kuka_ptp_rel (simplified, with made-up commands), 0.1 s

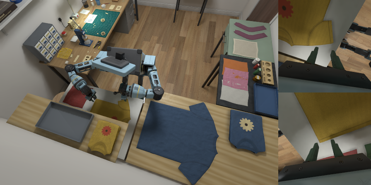R joints 142 61 -100 118 100 -90 -17, 459 -287 73, -1 0 -100, 96 -28 -1, 41. L joints 133 26 -80 115 101 -97 5, 420 58 121, 1 -4 -100, -100 -6 -1, 42. Torso joints 272. Base. Camera 948 386 1382, -43 -15 -89, -18 98 -7

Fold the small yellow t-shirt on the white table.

R: PTP_REL {A1 -0.15, A2 0.13, A3 -0.36, A4 0.64, A5 -0.29, A6 0.43, A7 -2.11}
R: GRIP(39.2)
L: PTP_REL {A1 -1.38, A2 -1.06, A3 -1.29, A4 0.76, A5 -1.68, A6 0.76, A7 -1.22}
L: GRIP(39.3)
